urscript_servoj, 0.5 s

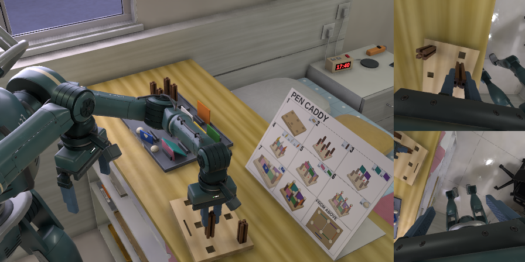R joints 124 21 -89 101 -56 96 -98, 352 -27 332, 0 0 -100, 0 -100 0, 110. L joints 76 28 -67 76 74 -102 -5, 550 169 112, -1 -1 -100, -75 -66 1, 20. Torso joints 411. Base. Camera 799 -563 980, -29 74 -60, 93 37 1
servoj([2.1723, 0.3589, -1.5537, 1.7546, -0.9732, 1.6834, -1.7057]) # right
rq_move(0) # right
servoj([1.3213, 0.4911, -1.1754, 1.3218, 1.2991, -1.7813, -0.0887]) # left
rq_move(210) # left
set_torso([0.411])
set_base([0.000, 0.000, 0.0000])

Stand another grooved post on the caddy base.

servoj([1.3177, 0.4577, -1.2200, 1.2751, 1.2942, -1.7244, -0.0946]) # left
rq_move(255) # left
set_base([0.000, 0.000, 0.0004])
